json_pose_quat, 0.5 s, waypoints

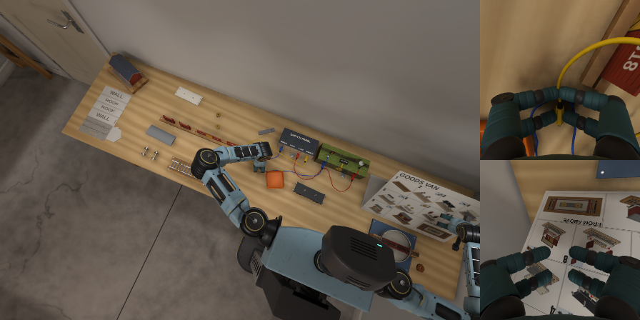R 411 -574 178, 34 -34 -88, 6 94 -34, 21, tips 19 -19 109, 19 19 109, -19 19 109, -19 -18 109. L 381 307 -1, -2 4 -100, 92 40 0, 0, tips 19 5 108, 19 -6 109, -19 -11 108, -19 11 108. Base. Camera 46 277 1294, 23 9 -97, 39 -92 1
{"right": {"position": [0.411, -0.574, 0.178], "rotation": [0.173, -0.003, 0.969, -0.175], "gripper": 0.021, "thumb": [0.019, -0.019, 0.109], "index": [0.019, 0.019, 0.109], "middle": [-0.019, 0.019, 0.109], "ring": [-0.019, -0.018, 0.109]}, "left": {"position": [0.381, 0.307, -0.001], "rotation": [0.019, -0.548, -0.836, -0.013], "gripper": 0.000, "thumb": [0.019, 0.005, 0.108], "index": [0.019, -0.006, 0.109], "middle": [-0.019, -0.011, 0.108], "ring": [-0.019, 0.011, 0.108]}, "base": [0.000, 0.000, 0.000]}

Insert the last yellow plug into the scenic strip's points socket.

{"right": {"ring": [-0.019, -0.019, 0.109]}, "left": {"position": [0.434, 0.289, 0.146], "rotation": [-0.173, -0.419, -0.882, -0.127], "thumb": [0.019, -0.004, 0.101], "index": [0.019, 0.008, 0.097], "middle": [-0.019, 0.003, 0.097], "ring": [-0.019, -0.003, 0.097]}}
